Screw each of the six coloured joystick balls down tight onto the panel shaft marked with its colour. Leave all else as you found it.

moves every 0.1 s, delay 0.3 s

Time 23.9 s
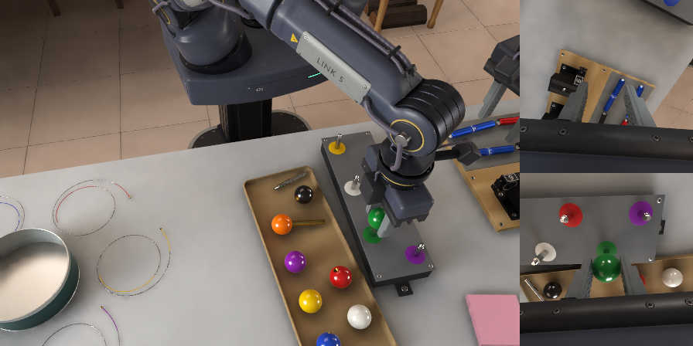C553 R545648336500600501516501401033e489570388 L592626366500600500452500588045e596560444

R500499501499556500500
R500499501499558501500
R500499501499558501500
R500499501499557501500
R500499501499556501500
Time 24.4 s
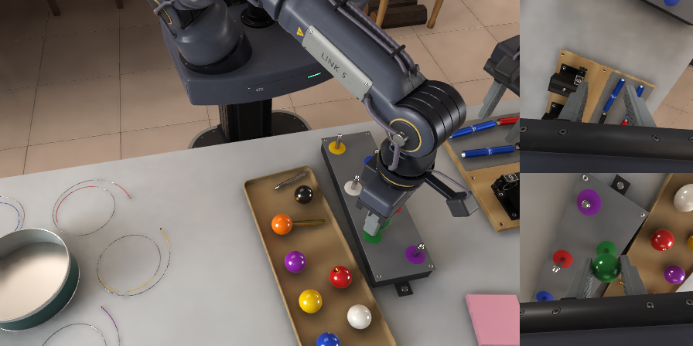C553 R545648336500600501423501436033e493569392 L592626366500600500452500588045e596560444

R500499501499557501500
R500499501499557501500
R500499501499557501500
R500499501500558501500
R500499501500557501500
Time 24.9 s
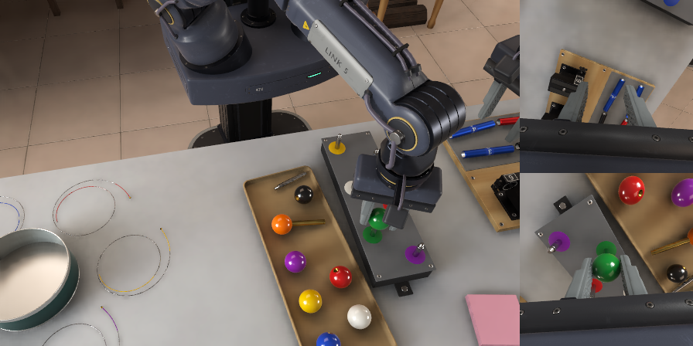C553 R545648336500600501405500532033e498568395 L592626366500600500452500588045e596560444

R500499501500557501500
R500499501500556501500
R500499501500557500500
R500499501500557500500
R500499501499558500500
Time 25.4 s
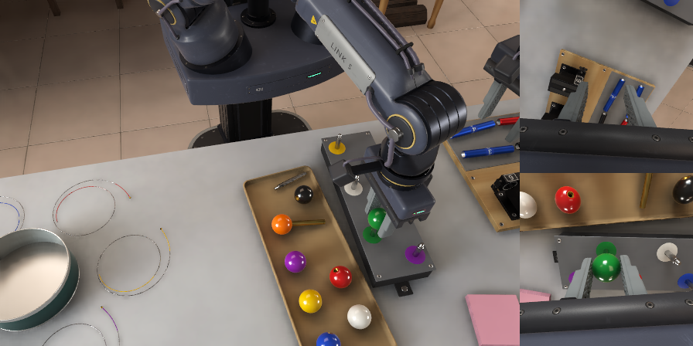C553 R545648336500600501469499595033e503568399 L592626366500600500452500588045e596560444

R500499501499554500511
R500499501500535500500
R500499501500514500500
hold
hold
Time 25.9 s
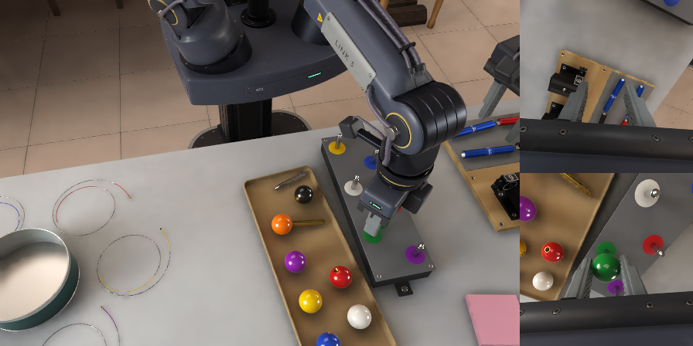C553 R545648336500600501570499572033e508569402 L592626366500600500452500588045e596560444

hold
R498499501500496500500
R498499501500477500500
R499499500500456500500
R499500500500444500500e495501494
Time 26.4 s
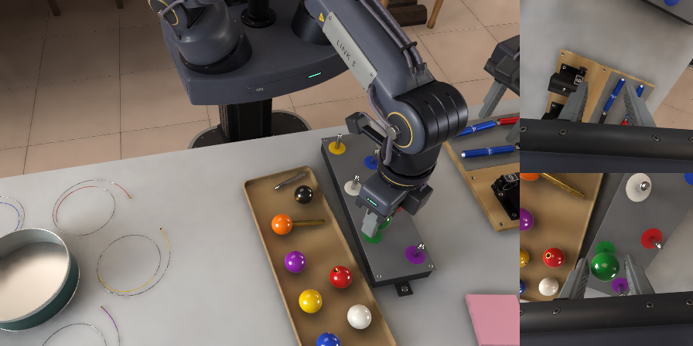C553 R545648336500600501573499568044e508570403 L592626366500600500452500588045e596560444

R499499500500444500500
R499499501500442500500
R499499501501443499500
R498500501501442500500
R499499501500443500500
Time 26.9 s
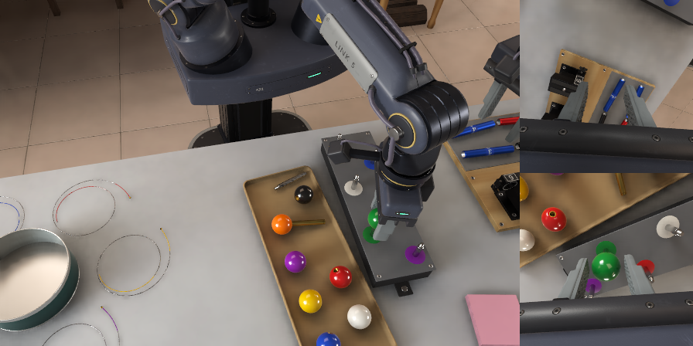C553 R545648336499600501500499600044e506569401 L592626366500600500452500588045e596560444

R499499501500442500500
R499499501501443499500
R499500500501443500500
R499499500500443500500
R499499501500444500500
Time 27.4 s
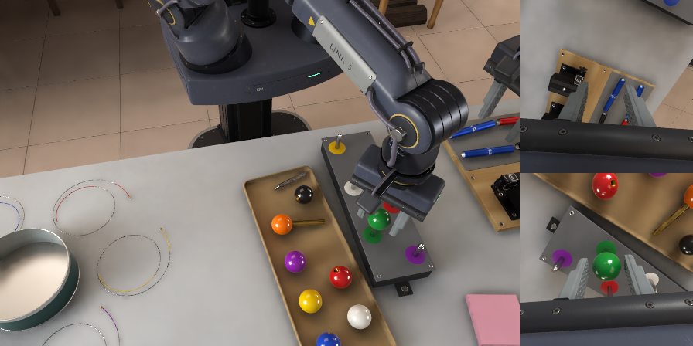C553 R545648336499600500420499559044e501568397 L592626366500600500452500588045e596560444

R499499501501442500500
R499500501501443500500
R499500501501442499500
R499499501500444499500
R500499501500444500500
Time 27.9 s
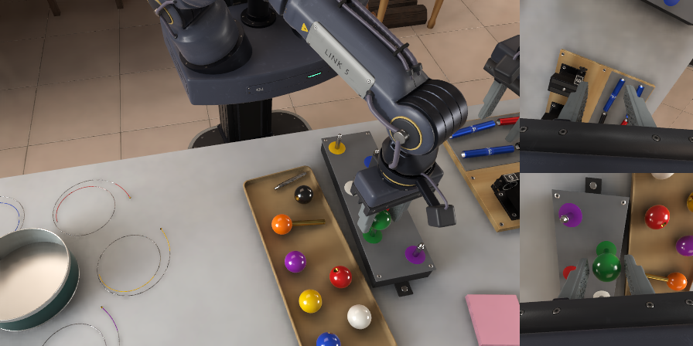C553 R545648336499600501412499453044e496568394 L592626366500600500452500588045e596560445

R500499501500442500500
R499500501501443500500
R499499501501444500500
R500499501500444499500
R499499501500442499500
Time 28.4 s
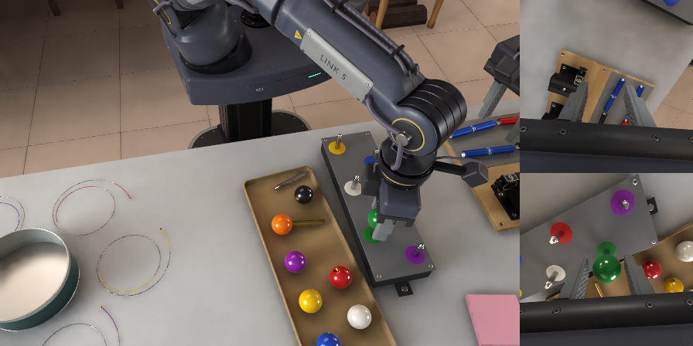C553 R545648336499600500485500401044e491570390 L592626366500600500452500588045e596560445

R499500501500443500500
R499500501500443500500
R500500501501443500500
R499499501501443499500
R499499501500443499500
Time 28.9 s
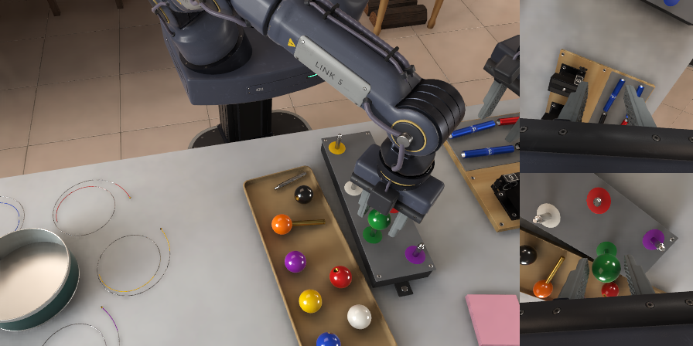C553 R545648336499600500583501444044e487572387 L592626366500600500452500588045e596560445

R499499501500444499500
R500499501500446500460
R500499500500464500460
R499499500500485500460
R499500501500496500500
